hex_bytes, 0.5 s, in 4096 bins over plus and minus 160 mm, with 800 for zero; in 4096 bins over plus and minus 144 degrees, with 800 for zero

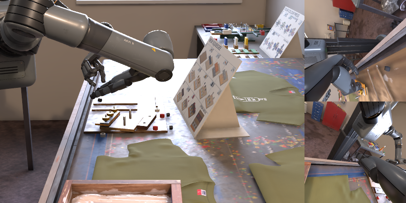R -85 467 1326, -3 100 3, -79 -5 62, 28, tips 58 103 74, 33 143 96, 6 153 101, -22 145 97. L -212 546 1900, 43 70 -57, 85 -10 52, 10, tips 16 -28 124, 25 -65 125, 6 -44 75, -13 -40 67. Base. Camera 657, 0 32 95, 100 0 0

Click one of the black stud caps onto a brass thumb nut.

800800800800800800B38800800800800800800800800800800800800BC08B67A4795762683E4F800800800800800800800800800800800800800800800
